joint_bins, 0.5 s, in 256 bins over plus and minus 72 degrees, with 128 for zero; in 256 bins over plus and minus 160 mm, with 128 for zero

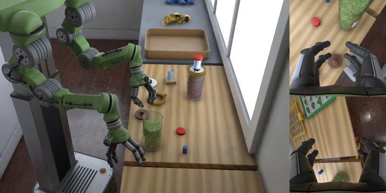R joints 8 -43 96 54 139 95 -35, 526 -317 121, 42 -27 -87, -90 -2 -43, 116, tips 18 -66 147, 18 66 147, -18 66 147, -18 -66 147. L joints -13 -37 72 85 51 -116 104, 474 50 134, 37 -31 -88, -66 -75 -1, 38, tips 18 27 147, 18 -27 147, -18 -26 147, -18 26 147. Torso joints 746. Base. Camera 881 -1112 1111, -26 75 -61, 94 33 0

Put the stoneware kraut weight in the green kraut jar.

128 128 128 128 128 128 128 235 128 128 128 128 128 128 128 128 128 128 128 128 139 119 113 136 124 145 106 74 128 128 128 128 128 128 128 128 128 128 128 128 128 128 128 128
